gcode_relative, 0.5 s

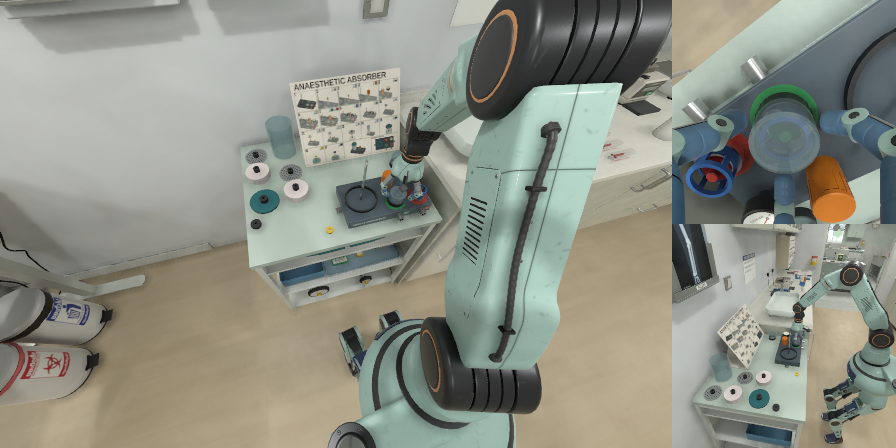R 418 -178 94, 0 1 -100, 93 37 0, 65, tips 0 -41 146, 35 20 146, -35 21 146. Base. Head -20 59. Camera 38 187 681, 49 -18 -86, -34 -94 0

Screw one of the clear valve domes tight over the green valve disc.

G91 G1 X-0.4 Y-0.1 Z-5.0 A0.3 B-0.5 C58.3 S62.6
M100 (thumb) 0.0 2.1 0.0
M100 (index) -2.1 -0.9 -0.1
M100 (middle) 1.8 -1.4 0.0
